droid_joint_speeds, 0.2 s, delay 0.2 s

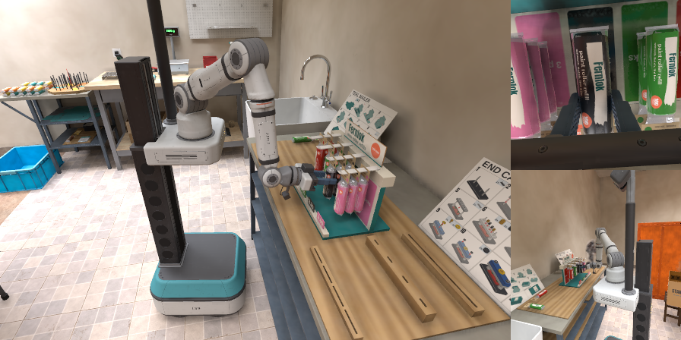R joints 47 57 114 -59 -75 8, 582 -294 967, 97 17 -17, -18 98 0, 36. Torso joints 606. Base. Camera 316 -1125 1491, 0 86 -51, 100 -1 -1

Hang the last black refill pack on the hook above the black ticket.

[0.00, -0.01, 0.01, 0.01, 0.00, -0.01, 0.51, 0.000, 0.000, 0.000, 0.00]
